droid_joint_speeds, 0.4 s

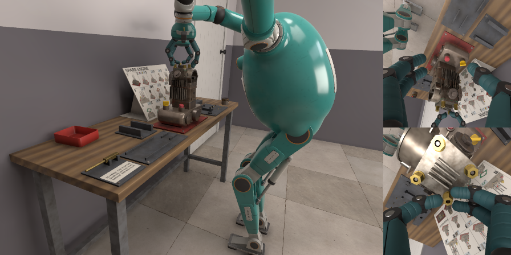R joints 131 28 -87 82 111 -83 40, 462 83 976, 0 0 -100, 77 64 0, 11, tips 0 -15 129, 12 13 130, -12 15 131. L joints 93 125 -61 136 123 -72 -121, 327 326 1003, 11 -24 -97, 91 42 0, 63, tips 0 41 145, 12 -39 147, -12 -39 147. Torso joints 418. Base. Camera -89 1158 1063, 38 -86 -33, -91 -42 4

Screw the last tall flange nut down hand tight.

[-0.12, 0.04, 0.20, 0.05, -0.14, -0.14, -2.16, 0.91, 0.000, 0.000, 0.000, 0.000, 0.000, 0.000, 0.000, 0.000, 0.000, 0.02, 0.01, 0.02, 0.00, 0.02, -0.01, 0.00, 0.50, 0.000, 0.000, 0.000, 0.000, 0.000, 0.000, 0.000, 0.000, 0.000, -0.005, 0.000, 0.000, 0.000]
